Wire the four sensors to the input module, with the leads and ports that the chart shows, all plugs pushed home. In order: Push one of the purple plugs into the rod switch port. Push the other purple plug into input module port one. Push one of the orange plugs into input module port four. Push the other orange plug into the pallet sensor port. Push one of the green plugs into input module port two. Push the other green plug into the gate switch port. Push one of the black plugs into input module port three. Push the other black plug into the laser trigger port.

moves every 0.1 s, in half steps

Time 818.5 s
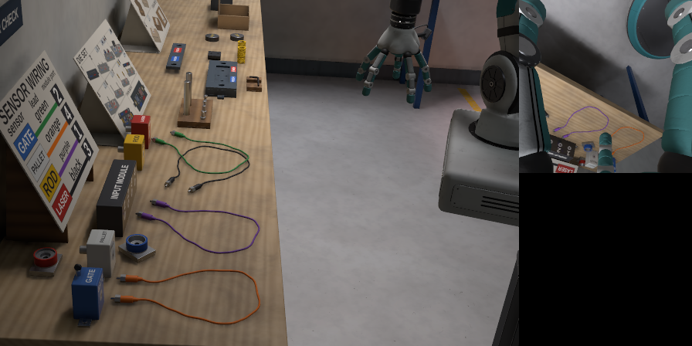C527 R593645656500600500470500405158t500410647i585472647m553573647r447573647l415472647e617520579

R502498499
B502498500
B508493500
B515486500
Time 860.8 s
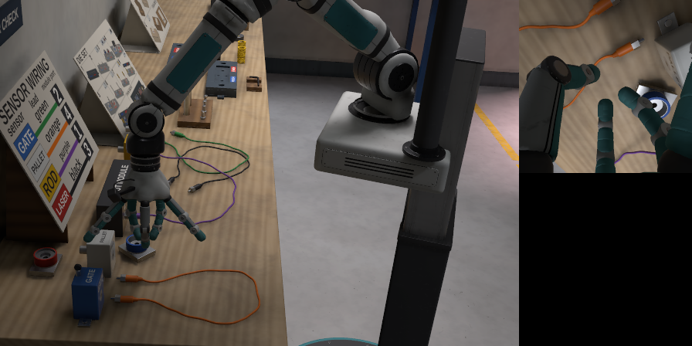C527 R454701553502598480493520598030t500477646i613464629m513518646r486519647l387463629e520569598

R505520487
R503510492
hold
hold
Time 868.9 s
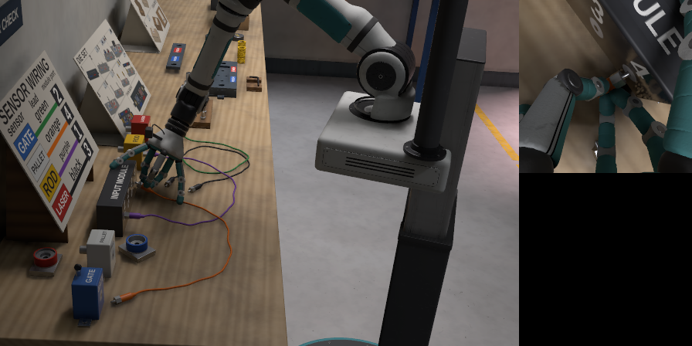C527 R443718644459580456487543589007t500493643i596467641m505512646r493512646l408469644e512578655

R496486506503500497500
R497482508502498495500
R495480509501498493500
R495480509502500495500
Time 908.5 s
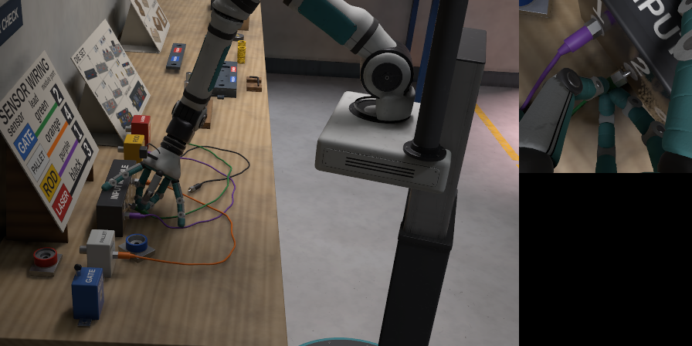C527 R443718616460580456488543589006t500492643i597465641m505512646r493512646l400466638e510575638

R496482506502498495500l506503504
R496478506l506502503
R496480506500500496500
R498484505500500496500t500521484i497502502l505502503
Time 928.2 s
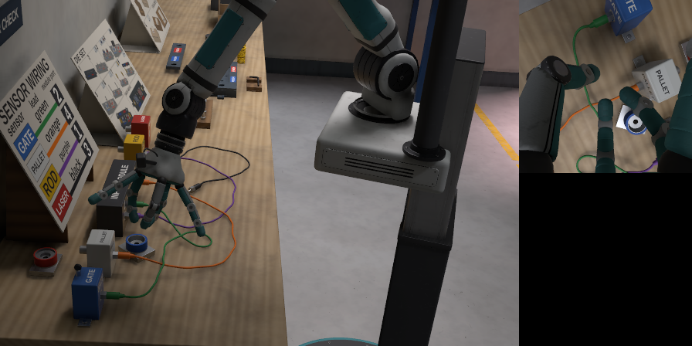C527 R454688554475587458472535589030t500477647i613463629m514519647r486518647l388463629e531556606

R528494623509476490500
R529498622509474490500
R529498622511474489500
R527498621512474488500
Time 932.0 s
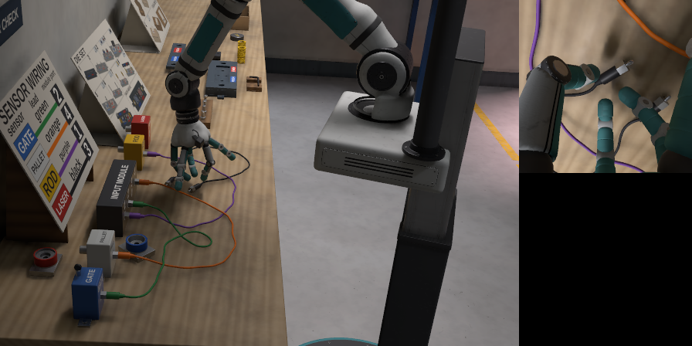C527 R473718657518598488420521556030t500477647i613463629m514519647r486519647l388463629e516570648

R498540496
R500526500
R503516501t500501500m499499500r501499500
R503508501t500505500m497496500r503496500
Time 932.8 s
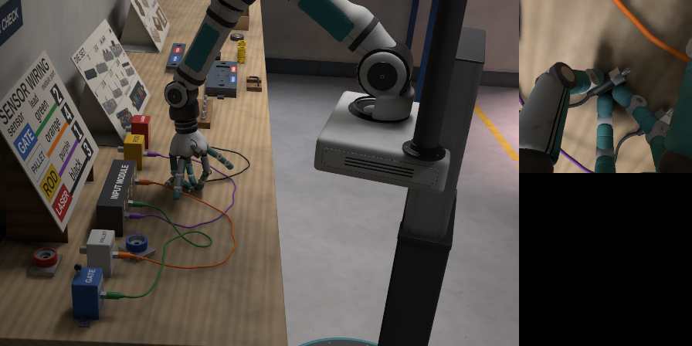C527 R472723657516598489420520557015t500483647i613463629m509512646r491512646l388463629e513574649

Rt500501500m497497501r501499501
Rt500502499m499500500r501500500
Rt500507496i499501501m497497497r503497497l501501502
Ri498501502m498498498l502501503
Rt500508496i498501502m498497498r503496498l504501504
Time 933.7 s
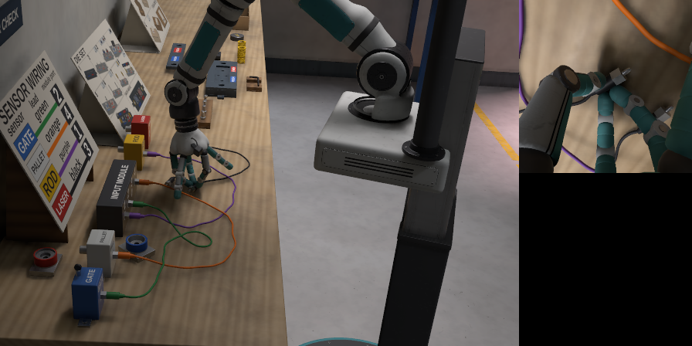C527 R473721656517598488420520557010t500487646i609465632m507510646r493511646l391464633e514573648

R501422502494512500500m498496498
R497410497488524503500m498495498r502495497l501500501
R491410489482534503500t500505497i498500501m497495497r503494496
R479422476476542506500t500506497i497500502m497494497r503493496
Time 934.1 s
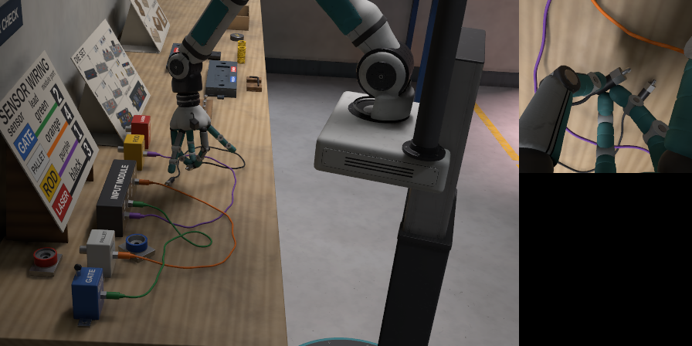C527 R471703655512597478430524568009t500487646i606466635m507510646r493510646l391464633e523562648

R467440464475544508500t500507496m496494496l501501501
R458462452476546510500t500508496i498501502m496493496r504492496l501501501
R453480446479546511500t500509495i498501502m496492495r504492495l501501501
R450494443480546515500t500510495i498501502m495492495r505491494l501500501
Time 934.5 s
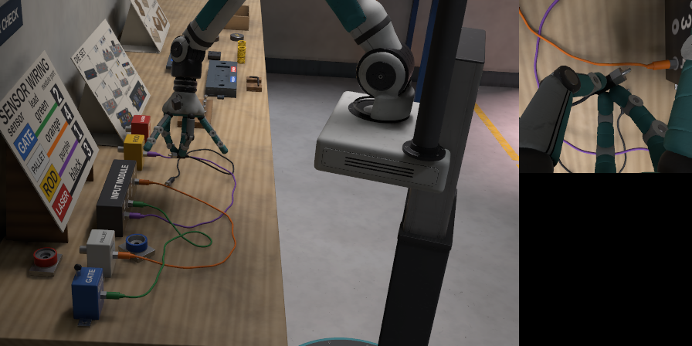C527 R462694645495592461454532583008t500488646i604466637m507510646r493510646l392465634e527559647

R449504441479546517500t500510494i499500501m495491494r505490493
R451518445482544518500t500511494m494490494r506489493l502500501
R453532450484542518500i502500499m494489493r506488492
R466554465487536516500t500512493i502500498m493488492l501501501
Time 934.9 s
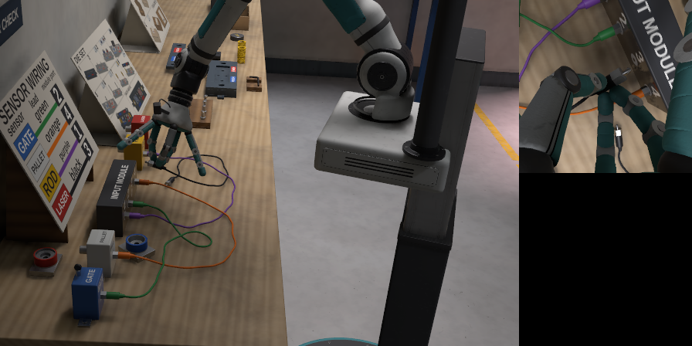C527 R450697632471584455478540589008t500488645i604466637m507510646r493510646l395466636e524560645

R479570485491530515500r507487491l504502503
R490576498496520510500t500513492i501499499m493487491r508486490
R494570502
R496556500t500514491i502499498m492486490r508485489l503501502
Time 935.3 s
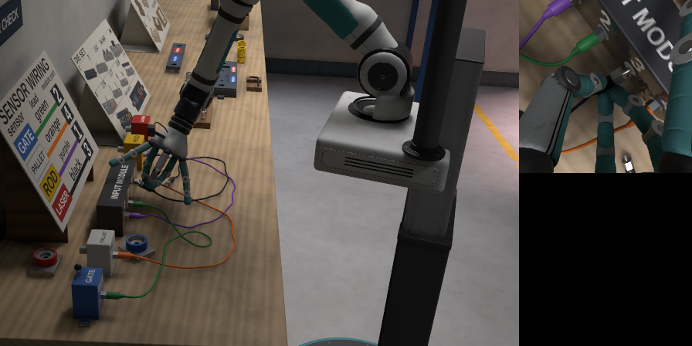C527 R446712631458580457488542590008t500489645i602467639m507510646r493510646l398467638e515570646

R497544499t500515491m491486489r509484488l504501502
R500530500
R501518502t500518488i503499498m490486489r510485489l504501502
R501508502i503499498m490485488r510485488l504502503
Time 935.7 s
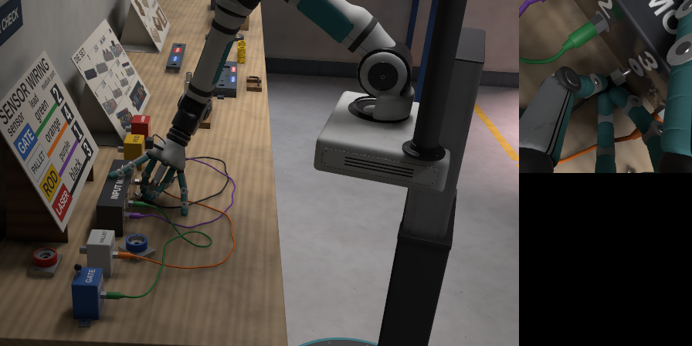C527 R445719630459580457488542590007t500490645i600467640m506510646r493510646l401466639e511575647

Rt500519487m490484488r511484488l505503503
hold
Rt500519486i499501500m489483486r512483486l505504503
hold
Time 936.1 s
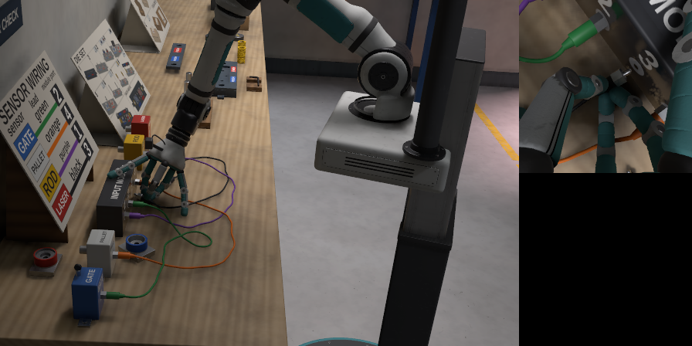C527 R445719631459580457488543590006t500491644i602466638m506511646r494511646l402466639e511576647

Rt500520486i499501501m488481485r512481485
R500504500t500520485i494502504r513480484
R496504502t500521485m487480484
R494504500t500521484i496502503m487480483r513480483
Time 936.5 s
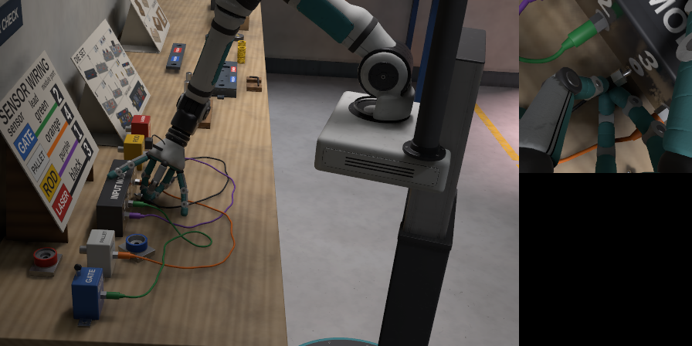C527 R445719630459580457488543590006t500492643i601467639m506511646r494511646l401466639e511576647

R490504502i495502503l506504504
R487504501
R487504501
R490502502i494503504
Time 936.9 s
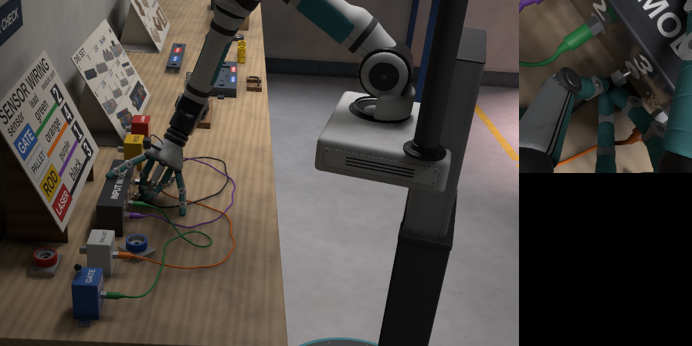C527 R444719630459580456488543590006t500492643i600466639m506511646r493511646l401465639e510576647

R490498502
R491492504503500501500
R494488507501498497500i494503504l506504504
R495482509501498497500i495503503l506503503
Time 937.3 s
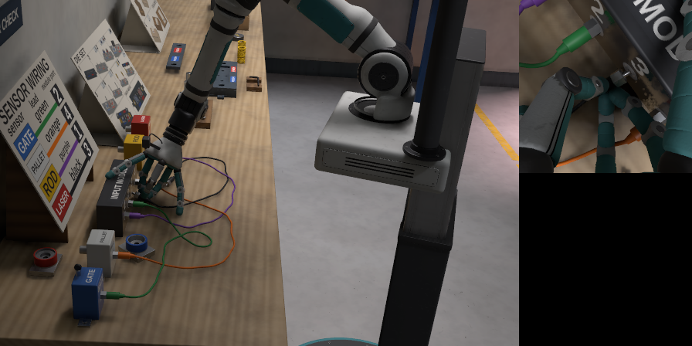C527 R443718631460580456488543590006t500492643i598467641m505511646r493511646l407469643e511576647

R495480509502498495500
R495482509502498495500
R496486506501498497500i496502502l501501501
R496488506
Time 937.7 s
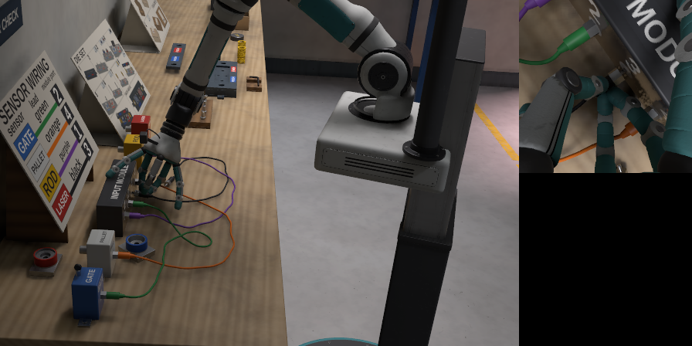C527 R443716632463582456488542590005t500491644i593470643m504510645r492510646l411471645e512574647

R497492503500500500500
R497494503i497501501m490481485
hold
hold
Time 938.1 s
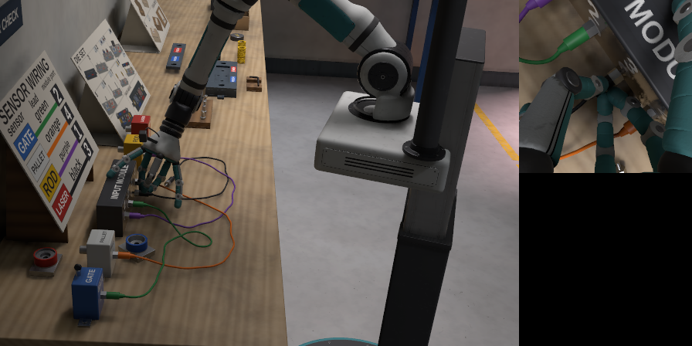C527 R443715632464582456488542590005t500491644i590471644m504510645r492510646l411471645e512574647

R496496502
R494494500
R490494502
R487494501
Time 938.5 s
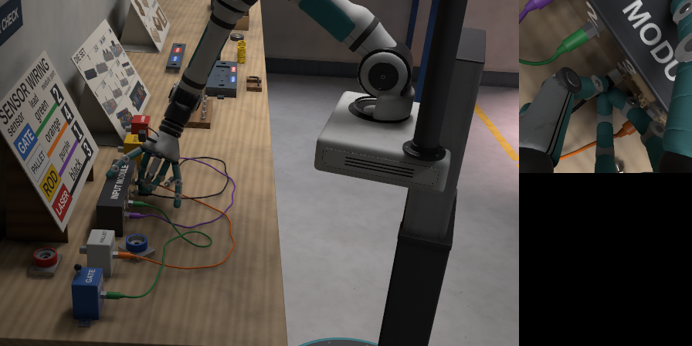C527 R442715632464583456488542590005t500491644i590471645m503510645r492510646l411471645e512574647

R486496502
R483496501
R481496501
R478496500
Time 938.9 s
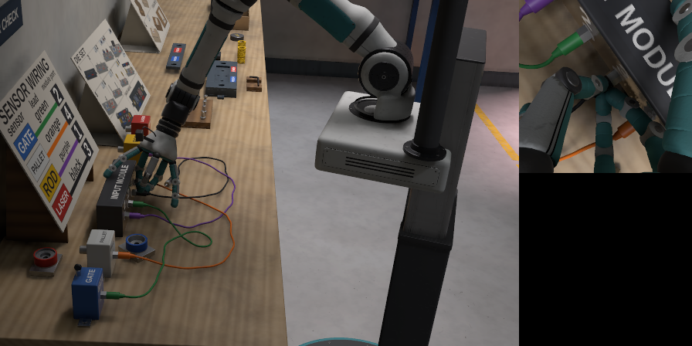C527 R441715632464583456488543590005t500491644i589471645m502509644r491509646l411471645e512574646

R483496501
hold
hold
R494498500m492483487
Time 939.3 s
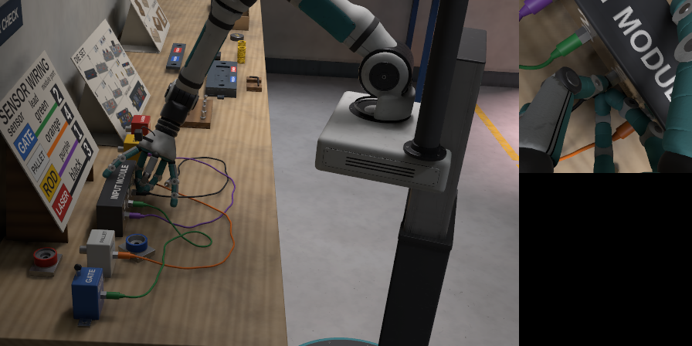C527 R440715632465583456488543590005t500490644i589471645m501509644r490508646l411471645e512575646

R498498501t500518487i503499499m494486490r515486487l496499498
R501498502t500506496i511496494m501495497r507495495l487496492
R503496501t500497501i518494489m506502502r502502500l487496492
R504488500t500490502i514496491m509507503r499507501l483494489
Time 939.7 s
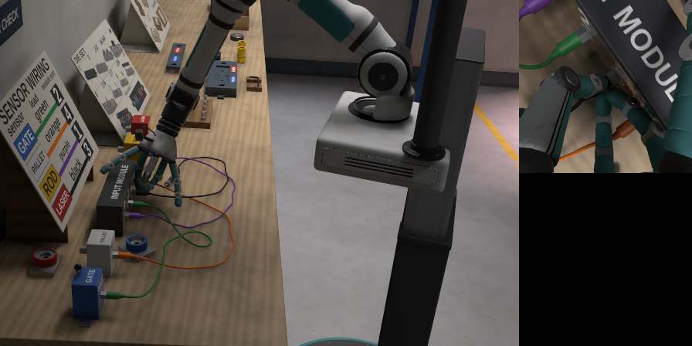C527 R441714632464582456488542590007t500489644i602466638m504510644r490510646l400468639e512574646

R506478500t500485503i512496491m513511503r496511501l486495489
R513458501i508497493m513511502
R522436501500498500500t500495501m512509502r497505501
R534418503501492497500m510507501r499501500l496499496
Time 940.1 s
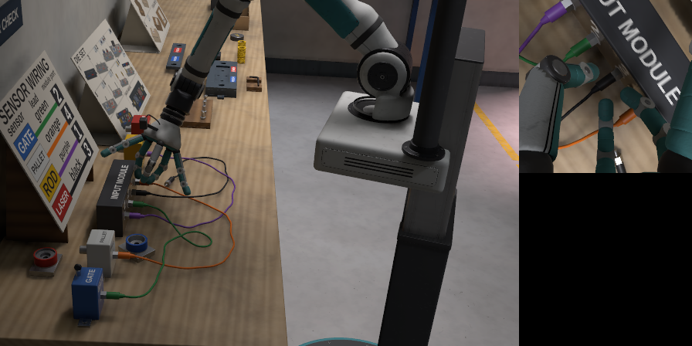C527 R444704632464582456488542590033t500476647i612463630m517521647r487519647l391465633e517568645

R541414509504482494500m503502501l496499496
R534438529507468491500i501500499m497498500
R525470550512454486500m495496500
R518492564515446485500
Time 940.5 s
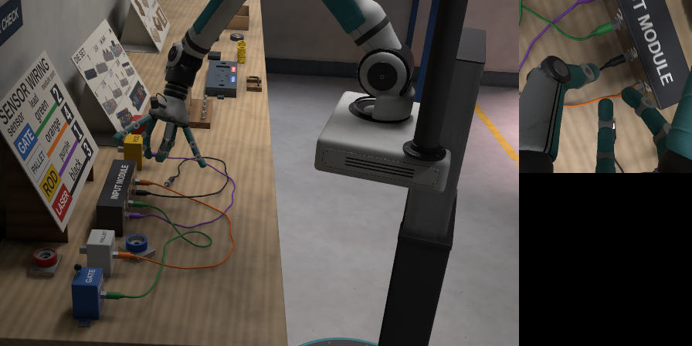C527 R451694639481587455467538587032t500476647i613463629m515520647r487519646l391465633e525560646

R516498563517442484500
R515498561518442486500
R513498557520440490500
R513500557521440493500
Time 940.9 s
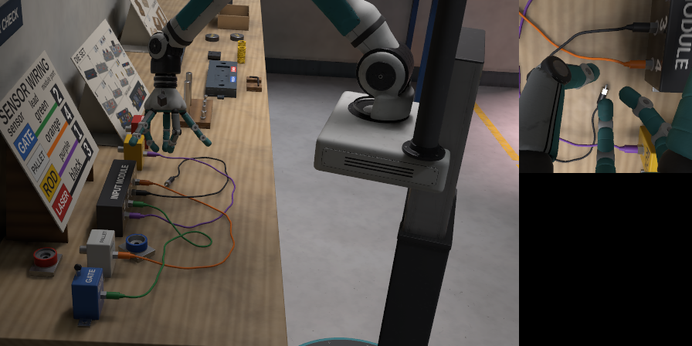C527 R454694651507593464436531570031t500476647i613463629m514519647r487519646l391465633e521565649

R514504555524442494500
R515512557524442496500
R515520557523444499500
R513530551520452500500
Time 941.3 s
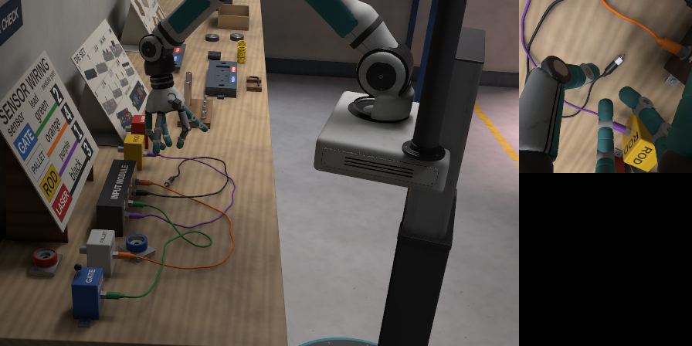C527 R457698664518597485413523543031t500476647i613463629m514519647r487519646l391465633e518568649

R511538543516460502500
R508536529509476501500
R506526519504490500500
R504512509
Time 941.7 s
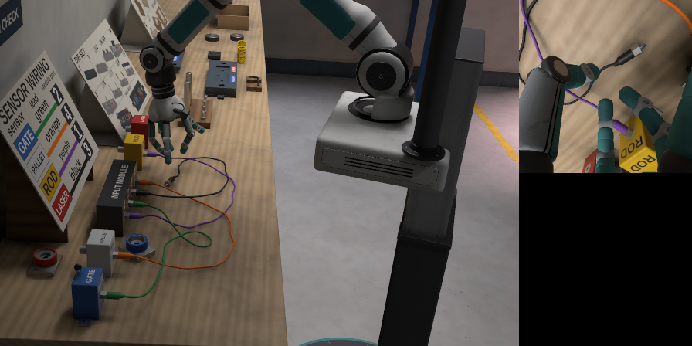C527 R458705669520598493407521531031t500476647i613463629m514519647r487519646l391465633e515572650

hold
R503498501
hold
R503500501
R500506496
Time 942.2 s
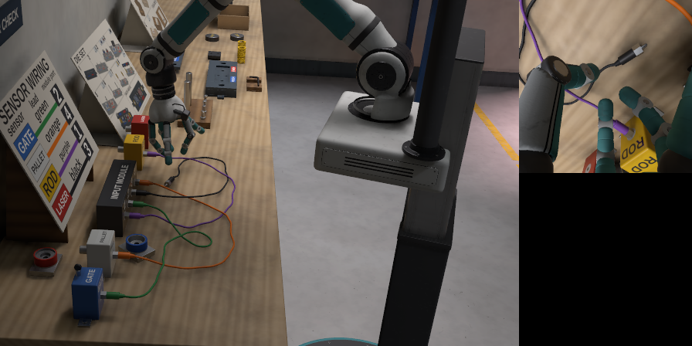C527 R458705669520598494407521531031t500476647i613463629m514519647r487519646l391465633e515572650

R498516490
R493530483
R491542478
R493550477
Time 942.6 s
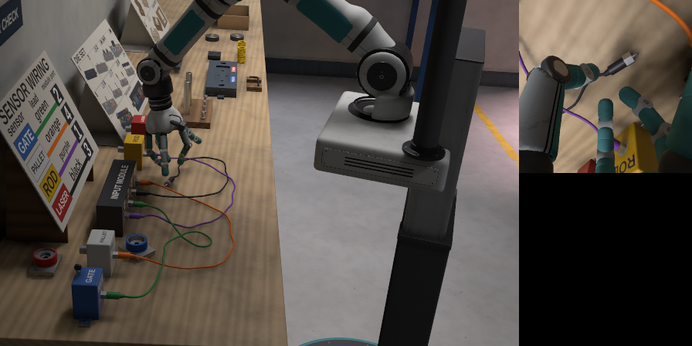C527 R456712665520598494407521531031t500476647i613463629m514519647r487519646l391465633e512576649

R494550481500498500500
R496544491
R501538497
R504526498
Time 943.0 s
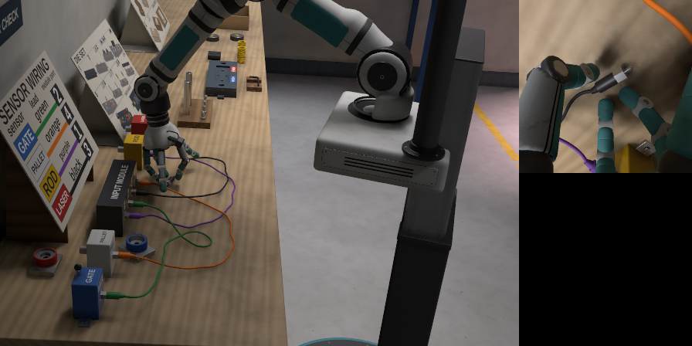C527 R455722663520598494407521530031t500476647i613463629m514519647r487519646l391465633e507583649

R502514499t500503499m499498499r500499500
R501506502t500506499m496496499r503496500
R503506501m497497500
Rt500505500m497498501r503497501
